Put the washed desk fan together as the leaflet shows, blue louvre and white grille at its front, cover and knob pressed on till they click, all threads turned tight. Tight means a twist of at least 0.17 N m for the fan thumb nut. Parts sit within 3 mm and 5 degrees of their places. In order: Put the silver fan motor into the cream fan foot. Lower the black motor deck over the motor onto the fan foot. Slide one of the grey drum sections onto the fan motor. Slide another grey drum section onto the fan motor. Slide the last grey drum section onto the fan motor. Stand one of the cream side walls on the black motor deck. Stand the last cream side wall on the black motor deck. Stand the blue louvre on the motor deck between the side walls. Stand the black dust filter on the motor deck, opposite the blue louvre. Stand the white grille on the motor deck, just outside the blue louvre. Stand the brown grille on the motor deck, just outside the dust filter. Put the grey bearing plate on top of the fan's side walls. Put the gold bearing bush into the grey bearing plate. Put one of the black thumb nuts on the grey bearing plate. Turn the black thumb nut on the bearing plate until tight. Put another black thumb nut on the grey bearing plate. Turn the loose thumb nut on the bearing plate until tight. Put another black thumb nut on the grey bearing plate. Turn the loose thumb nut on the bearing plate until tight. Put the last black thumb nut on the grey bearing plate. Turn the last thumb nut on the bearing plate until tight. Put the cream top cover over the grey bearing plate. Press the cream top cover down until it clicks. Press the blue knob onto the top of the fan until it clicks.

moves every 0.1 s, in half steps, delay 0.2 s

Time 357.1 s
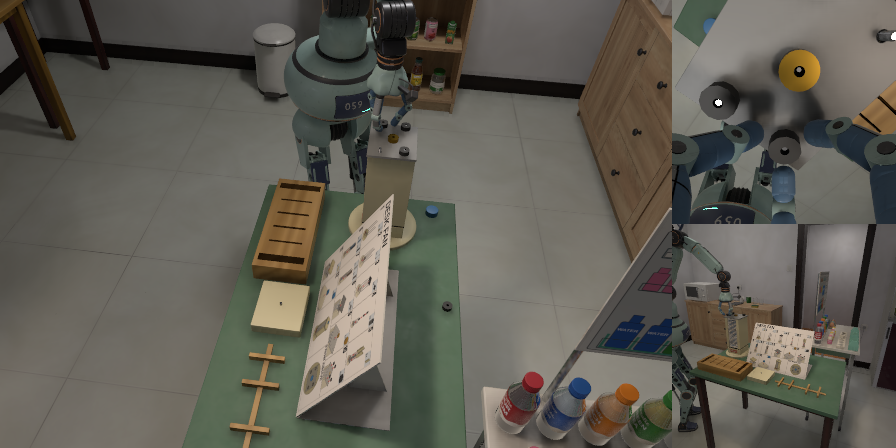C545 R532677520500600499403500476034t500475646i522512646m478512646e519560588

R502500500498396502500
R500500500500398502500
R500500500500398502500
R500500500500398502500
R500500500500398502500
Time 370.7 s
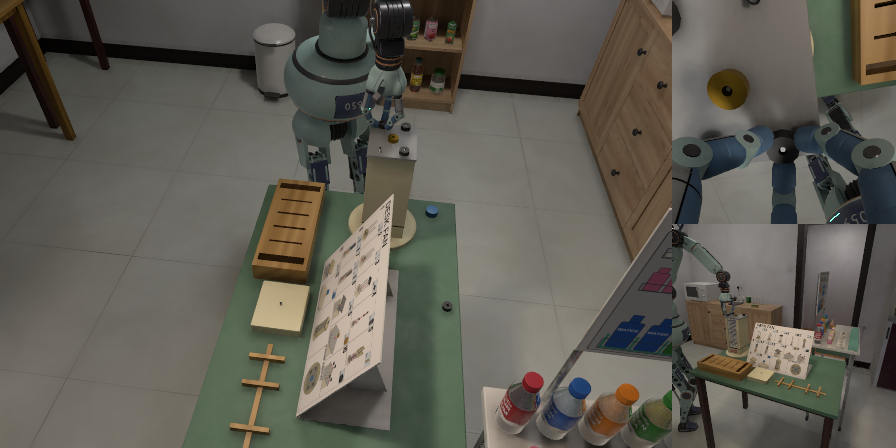C545 R532678520501600498439502579018t500483646i514509646m485509646e519560588

R502498500t500508496i492496496m509491494
Rt500507497i493496496m508492495
Rt500506498i494497497m506493496
R502498500500496500500t500502499i498499499m502498499
R502498500500486500500t500499500i500501500m499500500
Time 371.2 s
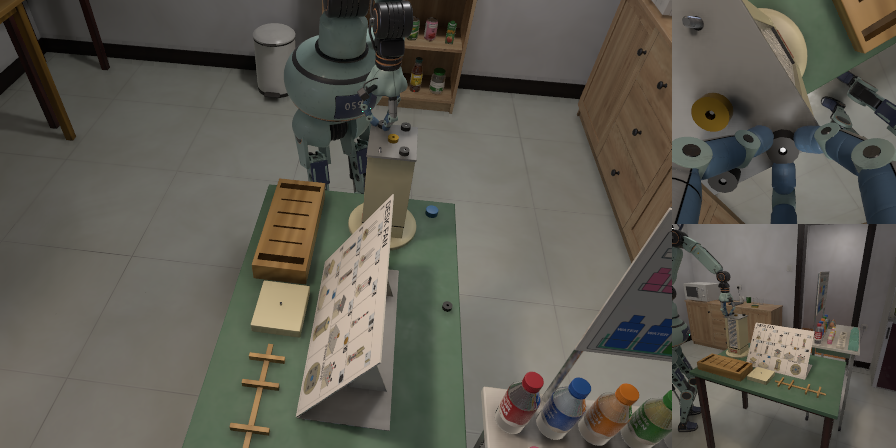C545 R532678520501600499464502593018t500483646i515509646m485509646e519560587

R500498498498450502500t500497500i502502500m497502500
R500500500498414502500t500495500i504502500m496502500
R500500500500400502500t500493500i507503500m494504500
R500500500500398502500t500495500i505502500m495503500
R500502498498398502500m497502500
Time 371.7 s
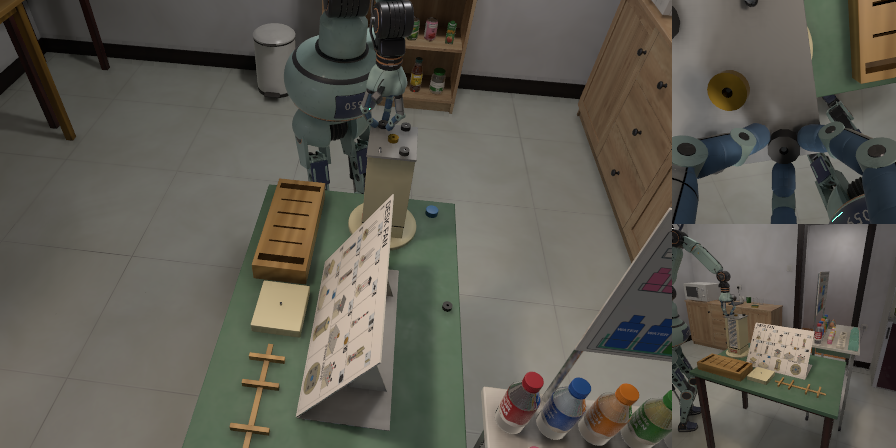C545 R532678520501600499426501568026t500479647i517511646m482510647e519560588

R500502500498396502500
R498500500500398502500i501500500
R498500500500398500500
R500500500498398500500
R500500500498398502500
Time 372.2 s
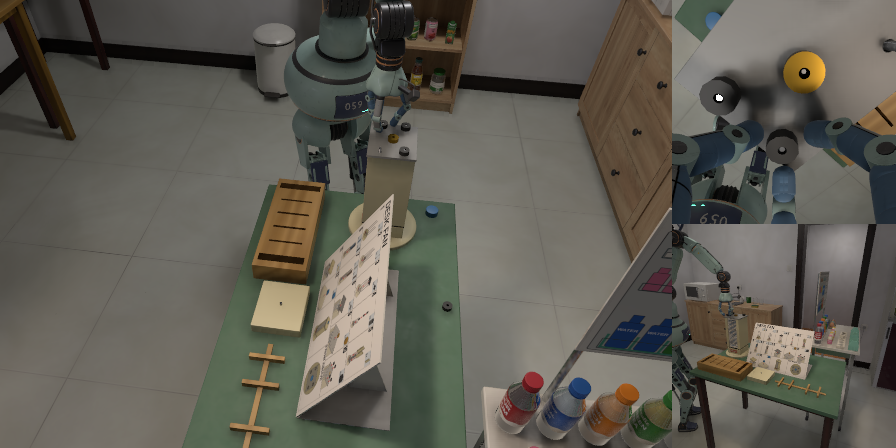C545 R532678520501600499405500468034t500475647i522512646m478513647e519560587

R500500500498398502500
R500500498500396502500
R500500498500398502500
R500500500498398502500
R500500502498396502500
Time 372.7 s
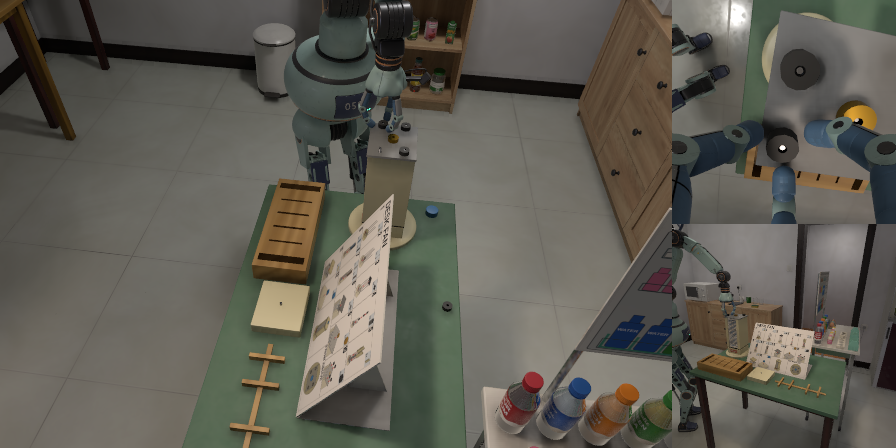C545 R532678520501600499465499406035t500475647i522512646m478513647e519560587

R500500500498396502500
R500500500498398502500
R500500500500398502500
R500500500500396502500
R500500500498398502500
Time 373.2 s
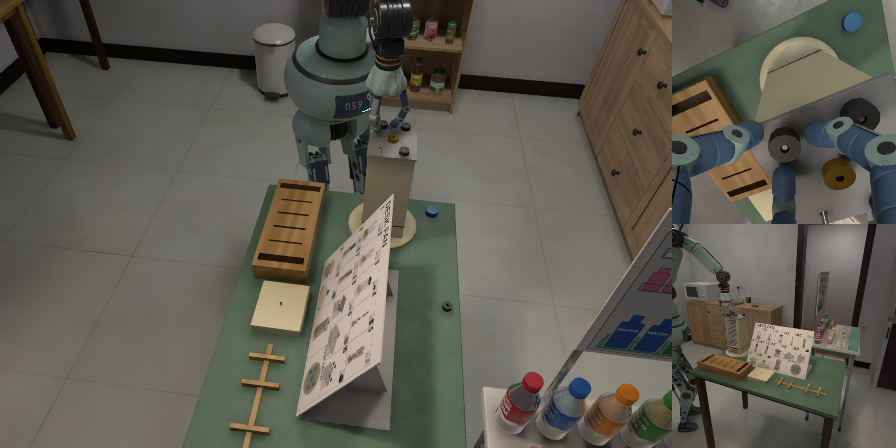C545 R532678520501600499566498424035t500475647i522512646m478513647e519560587

R500500500498396502500
R500500500498398502500
R500500500498396502500
R500500500498398502500
R500500500498398502500
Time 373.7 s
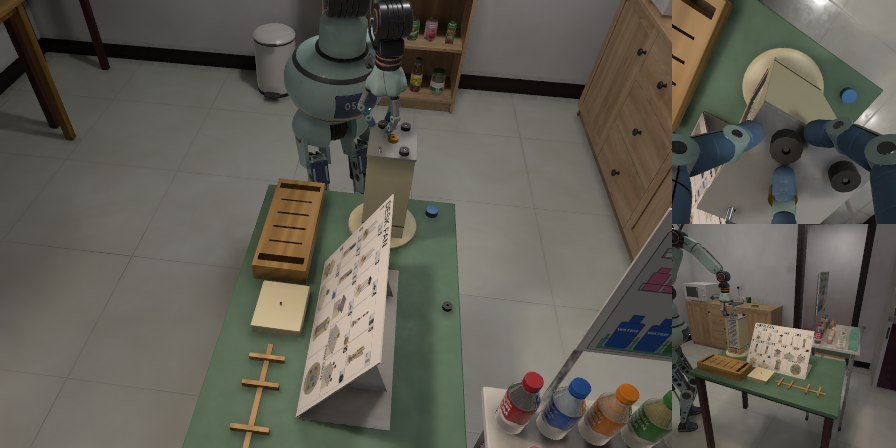C545 R532678520501600498600499503035t500475647i522512646m478513647e519560587

R500500500498398502500
R500500500498398502500
R500500500498396502500
R500500500498396502500
R500500500498406502500
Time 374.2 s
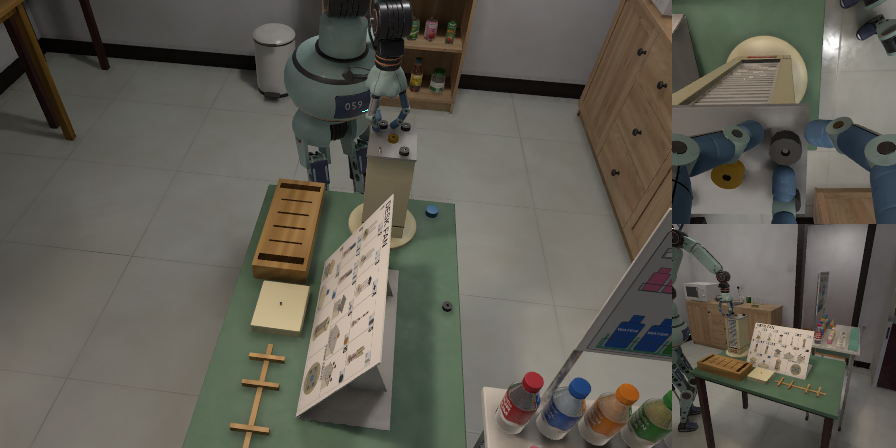C545 R532678520501600498545501589035t500475647i522512646m478513647e519560587

R500500500500440502500
hold
hold
R500500500500500500500
hold
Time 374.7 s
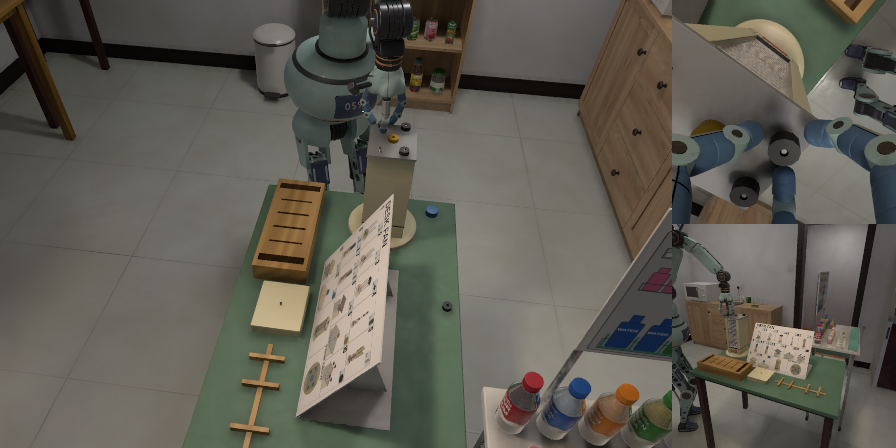C545 R532678520501600499500501600035t500475647i522512646m478513647e519560587

Rt500505500i496498500m505497500
R500500500500502500500
Rt500505500
R500500500500504500500t500505500i496498500m505497500
R500500500500506500500t500504500i496498500m504498500
R500500500500514500500t500503500i496498500m501500500
R500500500500528500500t500503498i497498498m505497497
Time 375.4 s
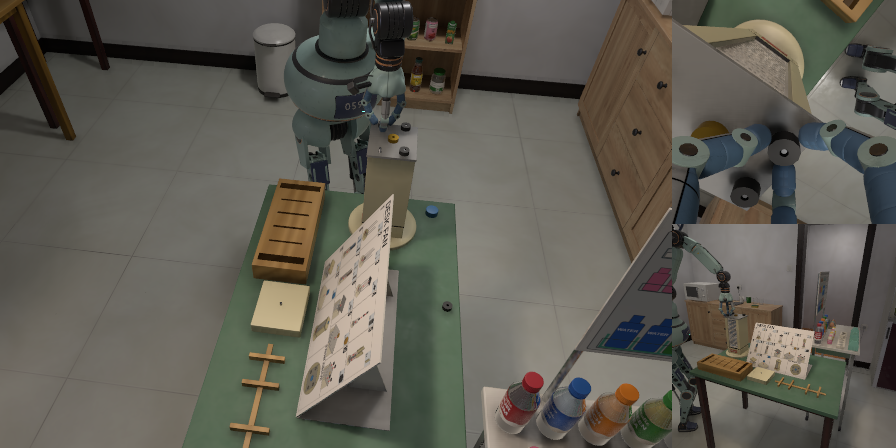C545 R532678520501600499503501600023t500481647i518510646m483510647e519560587

R500500500500558498500t500507496i493496495m510493494
R500500500500588498500t500510495i488494493m514490492
R500498498502600498500t500511495i486494493m515489491
R500498498502600498500t500512494i484493492m517488490
R500498498500600498500t500514493i482492490m519486488
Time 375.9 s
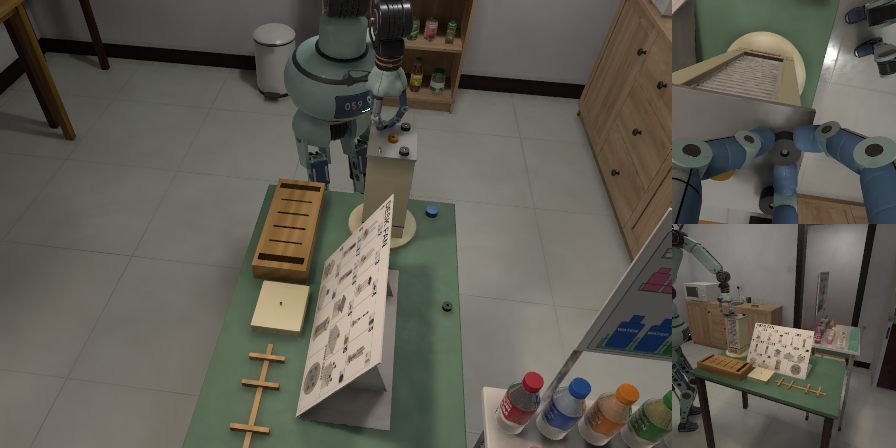C545 R532678520501600498553501585018t500484646i515507645m485510646e519560587

R500498500500602498500i480492489m519485487
R500498498502602498500
R500498498502602498500t500514493
R500498498502602498500i480493489
R500498500500602498500
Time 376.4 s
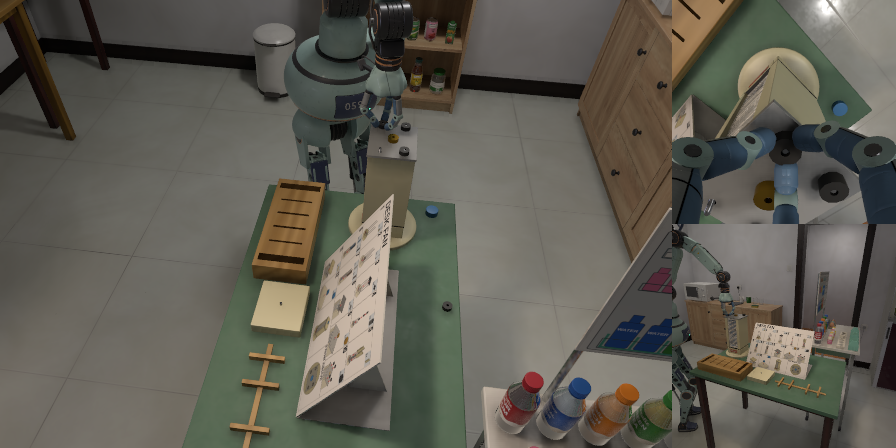C545 R532678520501600499600499495017t500485645i515507645m486510646e519560587

R500498498500602498500
R500498498502604498500
R498498498502602498500i479494489m518484487
R498498498500602498500
R498498500500602498500
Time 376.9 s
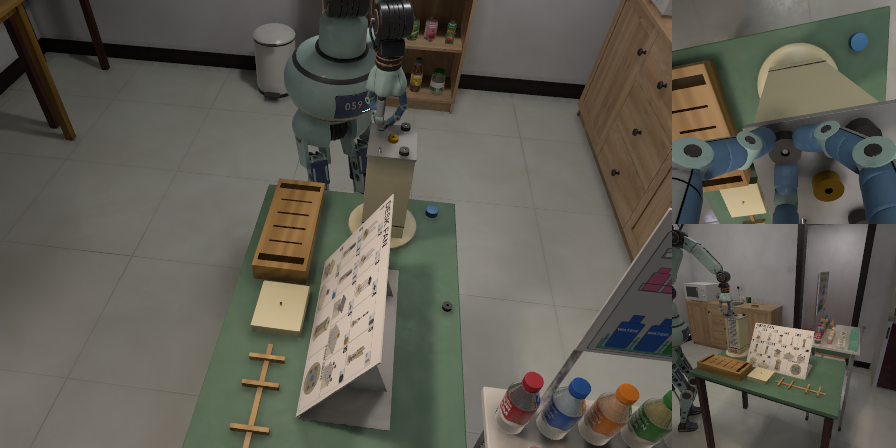C545 R532678520500600499552499415017t500485645i515507645m486510646e519560587

R498498500502600498500
R498498500502582498500
R498498500500564498500
R498498500500556498500
R498498500500554498500
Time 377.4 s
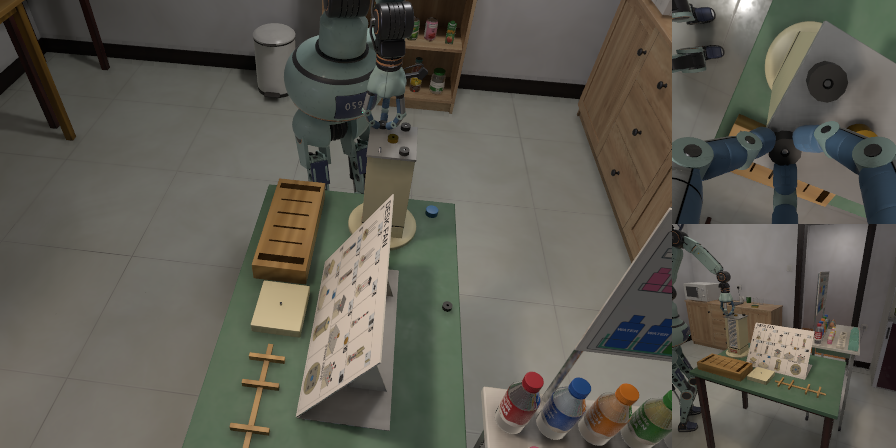C545 R532678520501600499473499404017t500485645i515507645m486509646e519560587

R498498500500552500500
R498498500500554500500i479495489
R498498500502554498500
R498498500502554498500m518484488
R498498500500554500500
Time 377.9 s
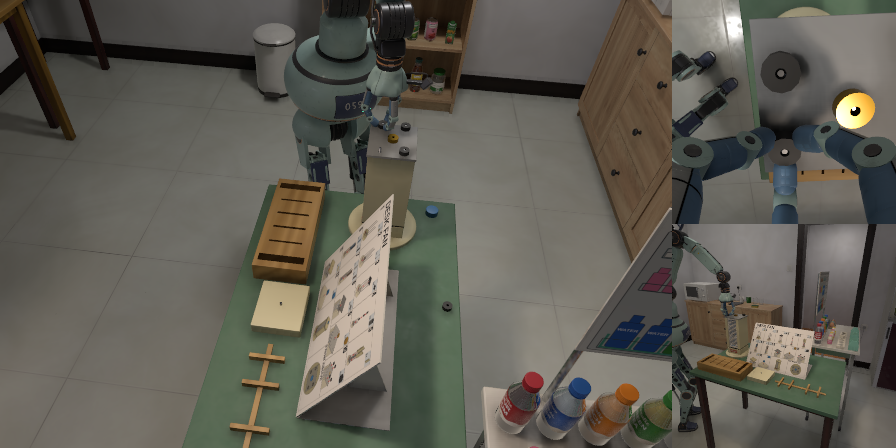C545 R532678520501600499429500429017t500484645i515507645m486509646e519560587

R500498502500554500500
R500498502500554498500i478497489m517483487
R498498500500552498500
R498498500500540500500
R500498502500524500500
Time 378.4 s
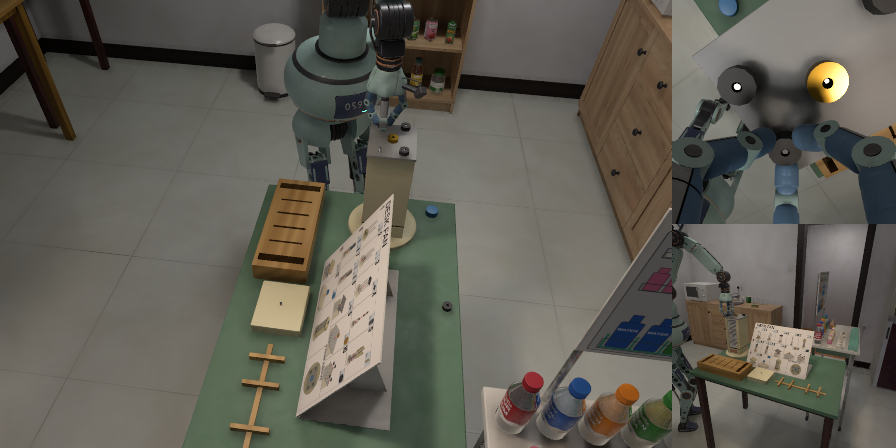C545 R532678520501600499404501473017t500485645i515506645m486510646e519560587

R500498502500520500500i477498488m516481487
R500500500500498500500
Rt501514493i476499488m515480487
hold
hold
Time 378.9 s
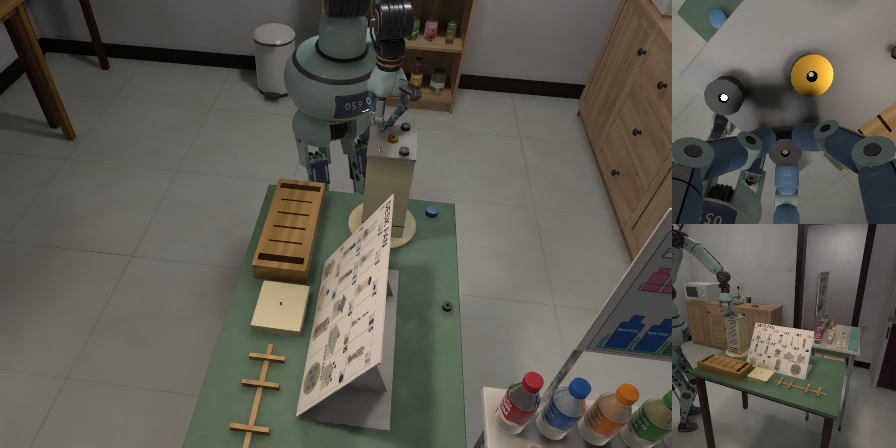C545 R532678520501600499402501481016t500485645i515506645m486510646e519560587

hold
Rt501512494i479499490m514483489
Rt500505498i492499497m506493497
Rt500499500i501500500m499500500
Rt500497500i502502500m498501500
Rt500495500i503503500m496502500
Rt500490500i507507500m491503500
Ri508507501m491503500
Rt500494501i505504501m494501500
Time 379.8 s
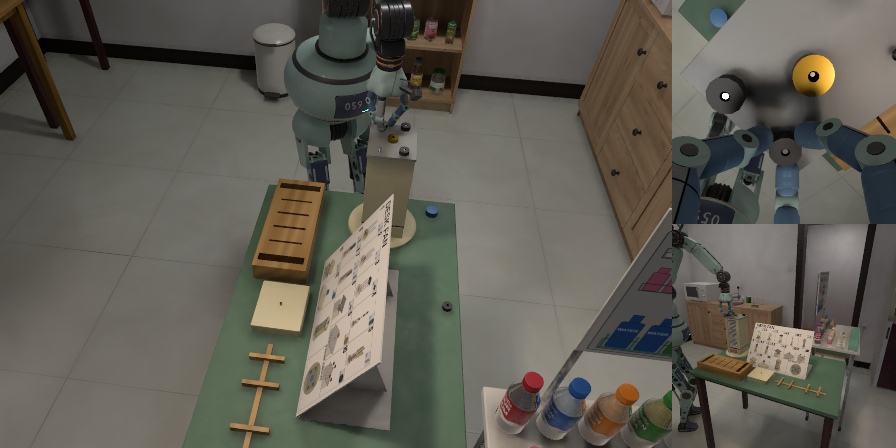C545 R532678520501600499402501481024t500481646i518508646m484512646e519560587

hold
hold
R500476500500496500500t500499500m499500500
R502456500500484500500i500501500
R504460499500458500500
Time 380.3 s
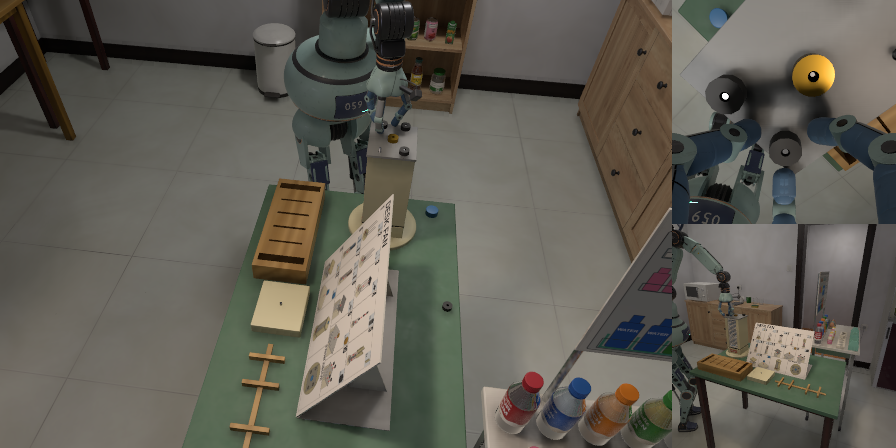C545 R532678520501600499402501480039t500473647i524513647m476514646e519560588

R508474499500434500500
R511482496500422502500
R511488496498420502500
R511492496498418500500
R511492496500420500500
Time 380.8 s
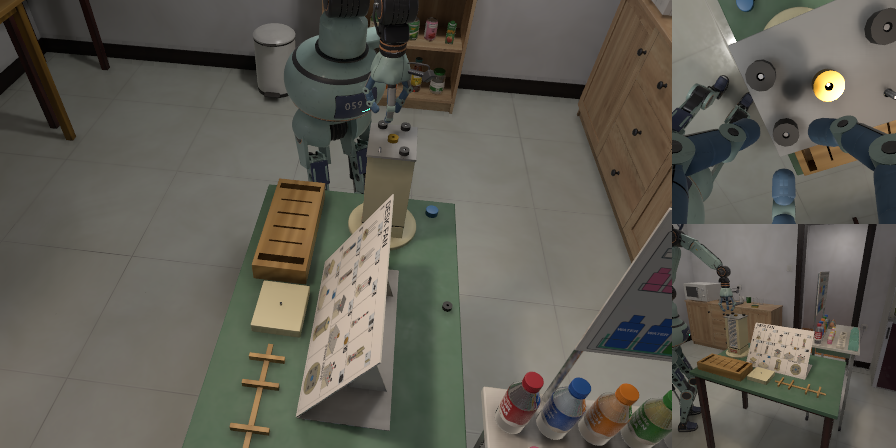C545 R534669519501600499425500434040t500472647i524514647m476514646e519558592

R513492496500420500500
R515492495500420500500
R517494495500420500500
R521496494498420500500
R527496491498418500500
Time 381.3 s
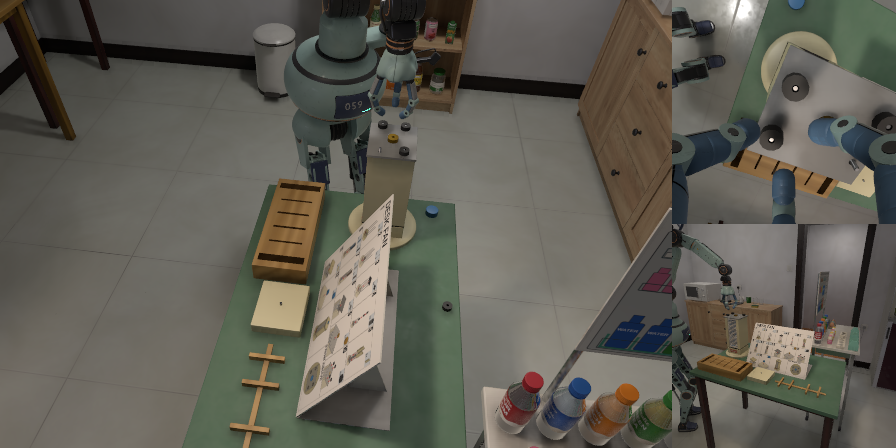C545 R538667518502600499484500401040t500472647i524514647m476514646e519559591

R533498490500420502500
R545500488500420502500
R554504485498420500500
R564512481498420498500
R573520477500420500500
